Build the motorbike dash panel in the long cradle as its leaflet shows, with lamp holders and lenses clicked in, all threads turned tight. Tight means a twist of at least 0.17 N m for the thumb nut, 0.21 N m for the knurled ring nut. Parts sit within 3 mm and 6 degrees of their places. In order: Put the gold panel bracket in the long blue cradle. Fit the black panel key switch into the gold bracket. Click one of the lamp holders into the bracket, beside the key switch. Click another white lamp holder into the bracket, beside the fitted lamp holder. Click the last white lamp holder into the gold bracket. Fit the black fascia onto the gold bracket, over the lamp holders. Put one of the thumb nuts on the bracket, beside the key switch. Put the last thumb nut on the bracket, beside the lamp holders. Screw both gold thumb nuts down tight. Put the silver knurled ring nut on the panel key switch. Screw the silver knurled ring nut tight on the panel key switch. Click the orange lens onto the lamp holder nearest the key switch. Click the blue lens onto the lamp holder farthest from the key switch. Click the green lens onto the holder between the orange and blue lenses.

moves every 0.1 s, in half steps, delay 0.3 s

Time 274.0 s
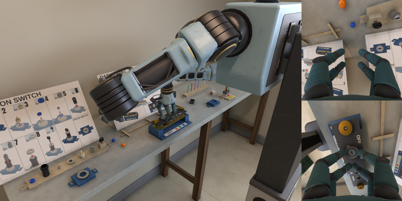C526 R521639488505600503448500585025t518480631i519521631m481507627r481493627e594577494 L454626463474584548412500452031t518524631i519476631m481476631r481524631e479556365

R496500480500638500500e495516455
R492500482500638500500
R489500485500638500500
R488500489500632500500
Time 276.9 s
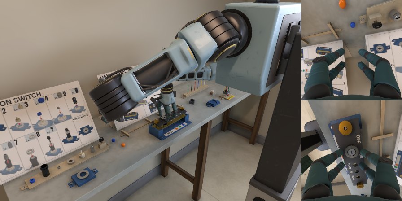C526 R520638488505600504439500579039t518472631i519527631m481526631r481474631e594577494 L454626464474584548412500452031t518524631i519476631m481476631r481524631e479556365

R483498504499362499500
R484498499500364500500
R484498494500364500500
R484498491500364500500
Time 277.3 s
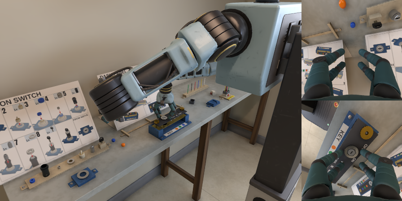C526 R517638490500600506401500510039t518472631i519527631m481526631r481473631e592572499 L454626463474584548412500452031t518524631i519476631m481476631r481524631e479556365

R487502488500362500500
R491504486500370500500e482474514
R497504489500408500500
R500502494500452500500t500504500i500496500m500497500r500503500
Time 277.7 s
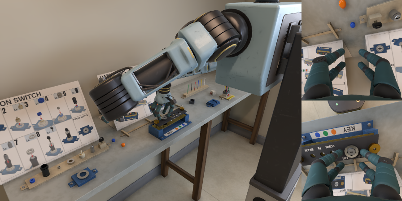C526 R514638489496600505424500435039t518472631i519527631m481526631r481473631e590568503 L454626464474584548412500452031t518524631i519476631m481476631r481524631e479556365

Rt500505499i500492498m500492498r500508498
Rt500511497i500482495m500482495r500518495
R503500500500500500500t500518494i500472489m500473489r500527489
Rt500518494i500473489m500475489r500525489
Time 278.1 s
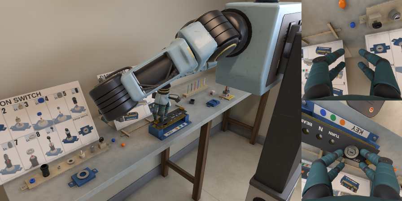C526 R513638487494600503465500406036t518474631i519526631m481525631r481475631e588565504 L454626463474584548412500452031t518524631i519476631m481476631r481524631e479556365

Rt500518494i500473489r500517493
Rt501519494i500472488m500488495
hold
hold
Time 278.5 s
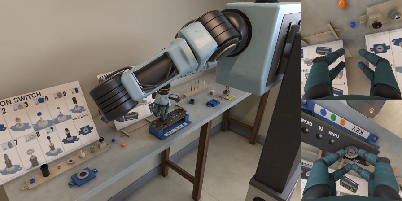C526 R513639487495600502465500406025t518479630i519520630m481506625r481494625e588565504 L454627463474584548412500452031t518524631i519476631m481476631r481524631e479556365

hold
hold
hold
R507500507500546500500
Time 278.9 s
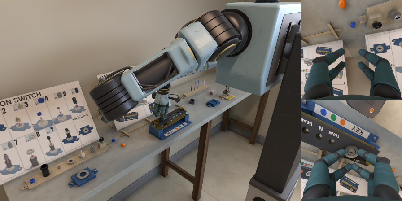C526 R513639487494600502465500406025t519479630i519520630m481506626r481495626e588565504 L454626463474584548412500452031t518524631i519476631m481476631r481524631e479556365

R511500512500592500500
R516500515499630501500
R519500512499640501500
R522498509500642500500
R523500504500642500500
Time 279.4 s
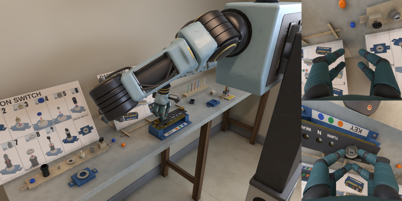C526 R513639488495600503446500416025t519480630i519520630m481506626r481494626e588566504 L454627463474584548412500452031t518524631i519476631m481476631r481524631e479556365

R524500500501642499500e510524480
R522500496503638500500e510522480
R518500495503618500500
R515500492501596501500
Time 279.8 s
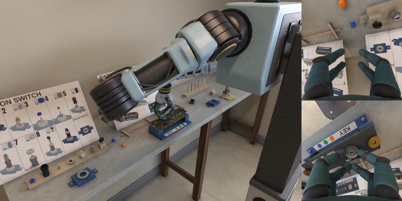C526 R516639490498600505404500472025t519480630i519520630m481506626r481494626e591570501 L454626464474584548412500452031t518524631i519476631m481476631r481524631e479556365

R512500492500580500500
R510500492500572500500
R510500492500570500500
R508500491500570500500i501471487
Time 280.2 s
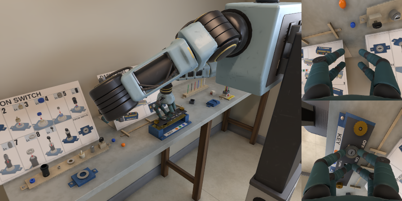C526 R519639489503600505415500552025t519480630i519520630m481506626r481494626e593574497 L454626463474584548412500452031t518524631i519476631m481476631r481524631e479556365

R508500491500570500500i501471487
R507500490500570500500i501471487
R507500490500570500500i501471487
R505500488501570501500t499517494i501472487
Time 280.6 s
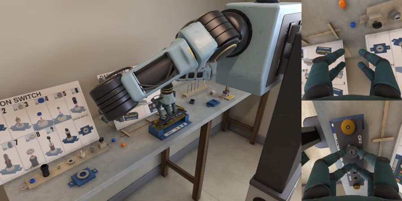C526 R521639488505600503444500583025t519480630i519520630m481506626r481494626e594577494 L454626463474584548412500452031t518524631i519476631m481476631r481524631e479556365

R504502487501570501500i502471487
R502502489500570500500i502471487e499508480
R502502489500570500500i502472487
R501502490500570500500i502472487
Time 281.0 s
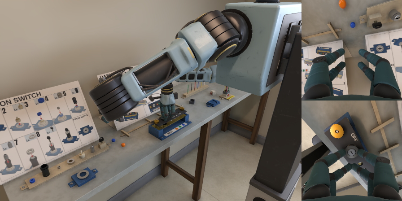C526 R521639486506600501478500597025t519480630i519520630m481506626r481494626e595579490 L454626463474584548412500452031t518524631i519476631m481476631r481524631e479556365

R499502489500572500500i502472487
R499502489500572500500i501472487
R498502490500572500500i501471487
R498502490500570500500t501517494i501472488
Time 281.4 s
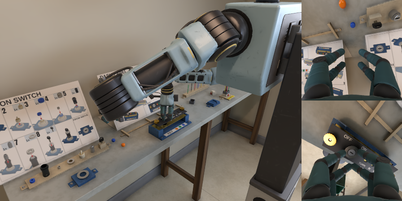C526 R521639484506600499519500598025t517480630i519520630m481506626r481494626e595581486 L454626463474584548412500452031t518524631i519476631m481476631r481524631e479556365

R495502490500570500500i501472487
R495502490499568499500e493504478
R495502493499556499500
R497502497500542500500
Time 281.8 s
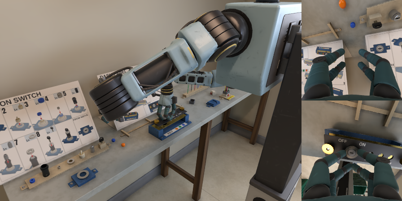C526 R520639483504600497562500579024t517480630i519520630m481506626r481494626e595583481 L454626463474584548412500452031t518524631i519476631m481476631r481524631e479556365

R497502497500530500500
R499502499500526500500
R503500500500494500500
hold
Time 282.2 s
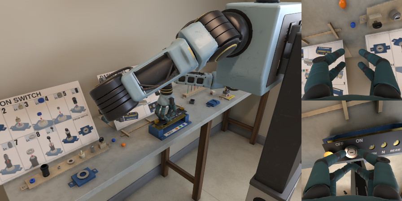C526 R520639482503600495583500555024t517480630i519520630m481506626r481494626e594584478 L455626463474584548412500452031t518524631i519476631m481476631r481524631e479556365

hold
Rt502512496i500478491m500494497r500506497
R503502500t501507498i500484495m500500501r500499500
R503498500t501503500i500491498m500506503r500493503
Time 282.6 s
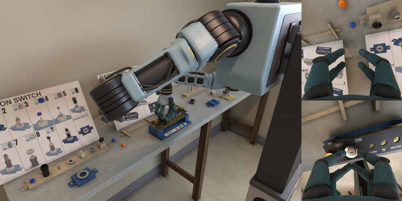C526 R519638481503600495586500551023t517480630i519520630m481506626r481494626e594584478 L454626463474584548412500452031t518524631i519476631m481476631r481524631e479556365

hold
hold
Rm500503501
Rt500503499i500493498
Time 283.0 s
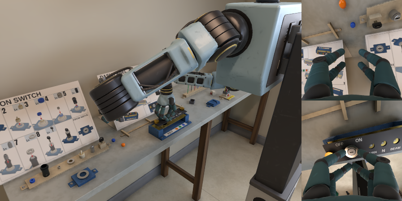C526 R519638481503600495585500552025t518480630i519521631m481507627r481493626e594584478 L454626463474584548412500452031t518524631i519476631m481476631r481524631e479556365

R503502500t500501500i500498500m500499500r500501500
Rt500499500i500501500m500500499r500500499
Rt500497500i500503500m500502500r500497500
R503502500t500495500i500505500m500505500r500495500
Rt501492500i500508500m500513502r500488502
Rt501495500i500506500m500513502r500488502
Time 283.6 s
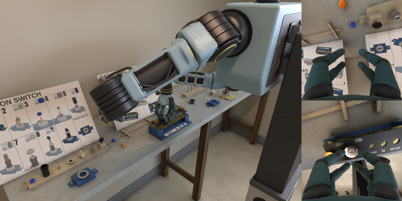C526 R519638481503600495585500552028t518478631i519522631m481511629r481488629e594584478 L454626463474584548412500452031t518524631i519476631m481476631r481524631e479556365

Rt501496500i500505500m500511502r500490502
Rt500499500r500494501
Rr500496501
Rt500501500m500502500
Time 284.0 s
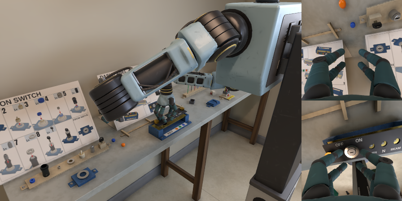C526 R519639481503600495585500552041t518471631i519528631m481521630r481479630e594584478 L454626463474584548412500452031t518524631i519476631m481476631r481524631e479556365

Ri500499500
R503498500
Rt500501500
R503496500i500498500
R503484500
R503470500
R503464500
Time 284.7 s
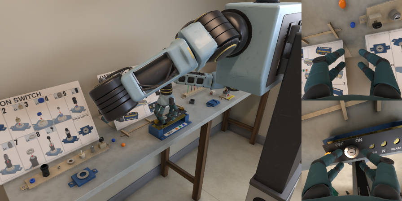C526 R519638481503600495585500552042t519471631i519530631m481528631r481472631e594584478 L454626463474584548412500452031t518524631i519476631m481476631r481524631e479556365

R503468500
R503478500
hold
hold
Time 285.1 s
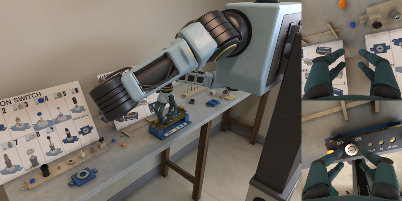C526 R519635481503600495585500552041t519472631i519528631m481528631r481472631e594584478 L454626463474584548412500452031t518524631i519476631m481476631r481524631e479556365

hold
hold
R506506503500476500500t500501500i500499500m500499500r500501500
R507512504500450500500
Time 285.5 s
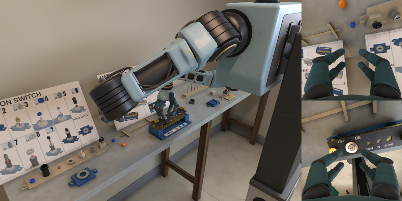C526 R519632481503600495585500552040t519472631i519528631m481528631r481472631e594584478 L454626463474584548412500452031t518524631i519476631m481476631r481524631e479556365

R509516508500430500500
R510516509499424501500
R510516509499424501500
R509514511499424501500
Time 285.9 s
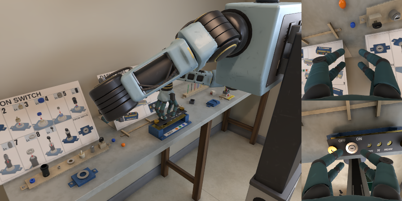C526 R520633482504600496575500566039t519472631i519528631m481527631r481473631e594583479 L454626463474584548412500452031t518524631i519476631m481476631r481524631e479556365

R508514510500424500500e499486534
R506514511500428500500
R506510508500448500500
hold
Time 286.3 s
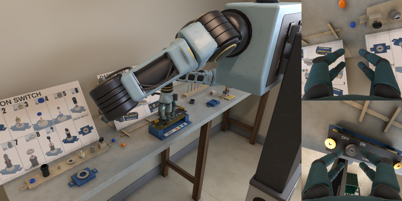C526 R521636483505600497539500592039t519473631i519528631m481527631r481473631e595582484 L454626464474584548412500452031t518524631i519476631m481476631r481524631e479556365

hold
hold
hold
hold
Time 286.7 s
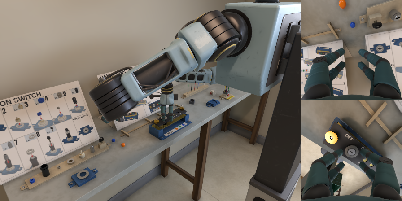C526 R521638485506600499511500599039t519473631i519528631m481527631r481473631e595580488 L454627464474584548412500452031t518524631i519476631m481476631r481524631e479556365

hold
R503502500
R503506500
hold
R501506499t500504500i500496500m500497500r500503500
Rt500506499i500491498m500491498r500509498
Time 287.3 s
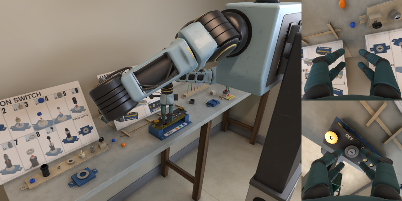C526 R521638485506600499511500599039t519473631i519528631m481527631r481473631e595580488 L454626463474584548412500452031t518524631i519476631m481476631r481524631e479556365

Rt500513496i500479494m500480494r500520493
R503504500t500519493i500470488m500471488r500529487
Rt500516494i500473489m500477490r500524489
Rt500517494i500472488m500485493r500515493
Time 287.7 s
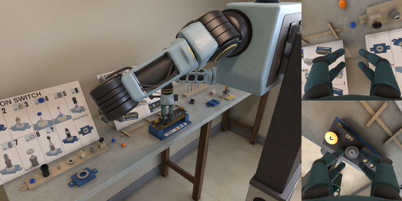C526 R521639485506600499511500599031t519476631i519524630m481522630r481478631e595580488 L455626463474584548412500452031t518524631i519476631m481476631r481524631e479556365

Rm500489496r500511496
Rt500517494m500489495
hold
hold
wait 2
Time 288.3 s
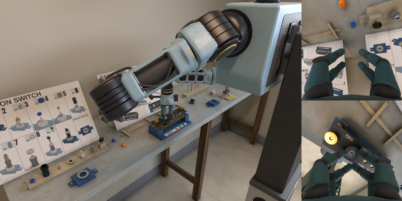C526 R521639485506600499511500599024t519480629i519521630m481506626r481495626e595581488 L454626463474584548412500452031t518524631i519476631m481476631r481524631e479556365

R503502497499518499500
R503502494499536499500
R502502491499550499500
R501502490500554500500
R501502490500556500500
R503498500500498500500
hold
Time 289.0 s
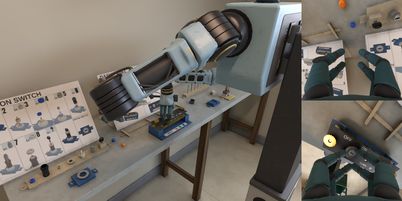C526 R521639484506600498526500597025t518480629i519521630m481506626r481495626e595581486 L454626463474584548412500452031t518524631i519476631m481476631r481524631e479556365

Rt500511497i500476491m500492496r500508496
Ri500482493m500493497r500507497
Ri500481492m500492496r500508496
R503500500500500500500t499511496i500480491m500490495r500510495
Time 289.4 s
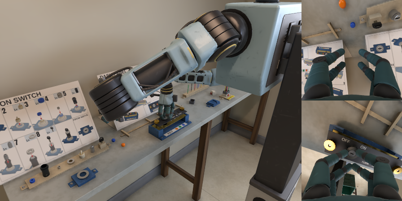C526 R520638484505600498535500594015t519484628i519516628m481506626r481495626e595582485 L454626463474584548412500452031t518524631i519476631m481476631r481524631e479556365

hold
Rt499513495i500478490m500488494r500512494
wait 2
R503498500500500500500
hold
Rm500489494r500511494
Rm500490494r500510494
R504500498t500512495i500480490m500491494r500508494
R506504497499498499500t500504499i500490496m500502500r500497500
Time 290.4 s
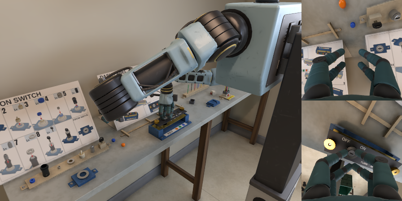C526 R520638484505600498533500594015t519484629i519515629m481506626r481495626e595582485 L454626463474584548412500452031t518524631i519476631m481476631r481524631e479556365

R507506498t500493501i500505501m500517504r500482504
Rt499488502i500513502m500524505r500476505
Rt499486502i500515502m500520504
R506506500t499488502i500517503r500488502
Rt500497501i500515502
Ri500505501r500499501
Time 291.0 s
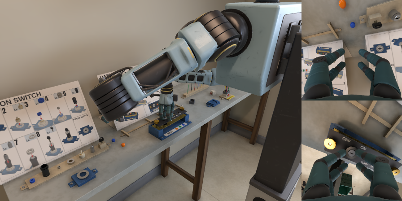C526 R521638484505600498533500595024t519477630i519517629m481522630r481478630e595582485 L454626463474584548412500452031t518524631i519476631m481476631r481524631e479556365

Rt500501500i500501500
Rt500508498i500485497m500488497r500512497
Rt500516496i500474493m500476493r500523493
Rt501500500i500499500m500501500r500499500
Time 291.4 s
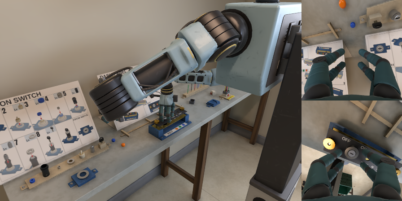C526 R521639484505600498533500595045t518470631i519531631m481529631r481471631e595582485 L454626464474584548412500452031t518524631i519476631m481476631r481524631e479556365

Rt500494501m500508502
R504498498t500493502i500509502
R504492498t500497501i500505501
R503480500i500502500m500503501
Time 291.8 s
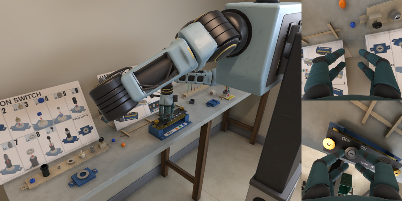C526 R521639484505600498533500595030t519476630i519522630m481518628r481482629e595582485 L454626464474584548412500452031t518524631i519476631m481476631r481524631e479556365

R503468500t500501500
R501464501
R503470500
hold
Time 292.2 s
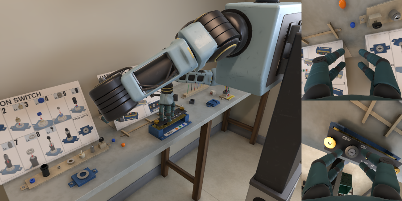C526 R521637484505600498533500595041t519471631i519529631m481527631r481473631e595582485 L454626463474584548412500452031t518524631i519476631m481476631r481524631e479556365

R503492500
hold
hold
hold
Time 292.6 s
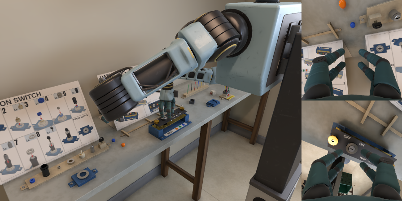C526 R521632484505600498533500595040t519472631i519528631m481528631r481472631e595581486 L454626463474584548412500452031t518524631i519476631m481476631r481524631e479556365

R503474500500488503500 L512492492500486500500t500498500i500503500m500502500r500498500
R503450500500474506500 L522490482501472501500t500495498i500508498m500507498r500492498
R503422511501444511500 L537498468500450503500t500498499i500503499m500503499r500497499
R504412522504416517500 L545512459502436504500t500501500i500499500m500500501r500501500
R506416532507394519500 L549522458503426506500r500503501
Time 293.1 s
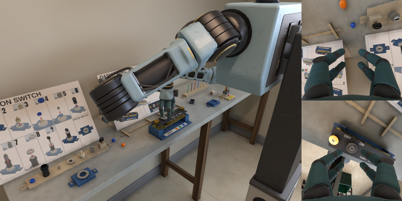C526 R521630484505600498529501596040t519472631i519528631m481528631r481472631e595581486 L455626463472584547414500448029t518523631i519477631m481477631r481523631e479556365

R505430539508384521500e527466575 L546528461504428504500m500498501
R505440545512380519500 L537532471503444503500
R503442551517380520500 L526536480501466501500
R503440556521382519500 L515528489
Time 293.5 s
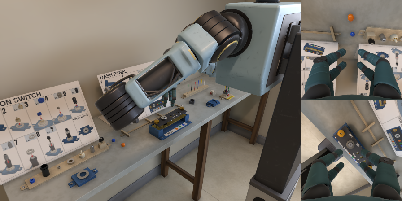C526 R521616488495600501481498598040t519472631i519528631m481528631r481472631e597579493 L461628456455583534438500421027t518522631i519479631m481479631r481522631e482561363

R503436559526382518500 L508516494
R503434562531382517500
R505434563533384517500
R505436563538386515500 L501500499
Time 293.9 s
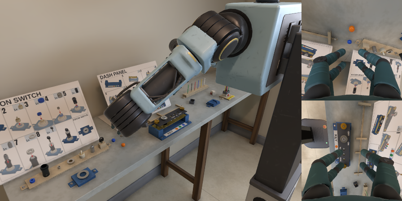C526 R521606497482598503423484562040t519472631i519528631m481528631r481472631e603572506 L465634453449582526456500410028t518522631i519478631m481478631r481522631e486567365

R505436563540386515500
R503434562546386515500
R503434565549388514500
R502434564553390513500
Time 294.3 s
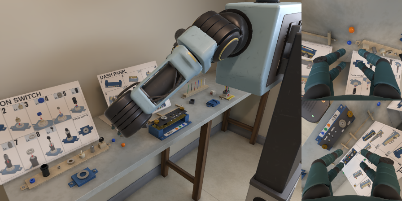C526 R521595507469595506405469495040t519472631i519528631m481528631r481472631e610563516 L465634452449582525456500410028t518522631i519478631m481478631r481522631e487567365

R503436562554394511500
R503440556554404511500
R502448548550418510500
R502462537540438506500
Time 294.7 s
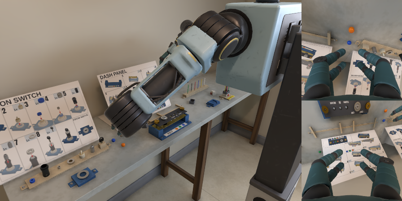C526 R520584519457590508433474430040t519472631i519528631m481528631r481472631e617554523 L465634452449582525456500410028t518522631i519478631m481478631r481522631e487567365

R503472524529456504500
R502484513517476502500
hold
R501498501
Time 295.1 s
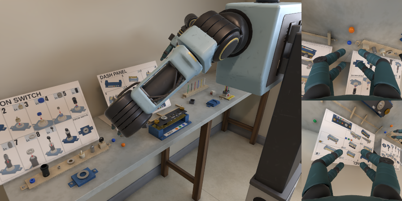C526 R520575527448585510474495404040t519472631i519528631m481528631r481472631e623548526 L465634452449582525456500410028t518522631i519478631m481478631r481522631e487567365

hold
hold
hold
hold
hold
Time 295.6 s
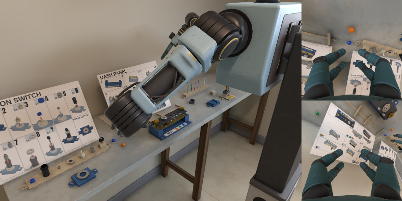C526 R520574528447584510481500402040t519472631i519528631m481528631r481472631e624547526 L465634452449582525456500410028t518522631i519478631m481478631r481522631e487567365

R501498496
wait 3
R501498499 L503522500
L503546500
L504564501
L504566501
